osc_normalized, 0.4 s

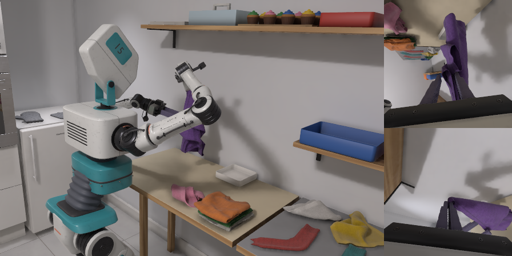R 502 -71 1290, 74 61 -30, 2 -45 -89, 4. L 484 -51 1101, 47 -85 -25, 87 49 0, 43. Base. Camera -644 -1196 1514, 70 66 -28, 70 -72 4

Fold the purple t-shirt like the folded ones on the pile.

[0.000, 0.000, 0.000, 0.000, 0.000, 0.000, 0.94, 0.004, -0.002, -0.006, 0.000, 0.000, 0.000, 0.32, 0.000, 0.000, 0.000]
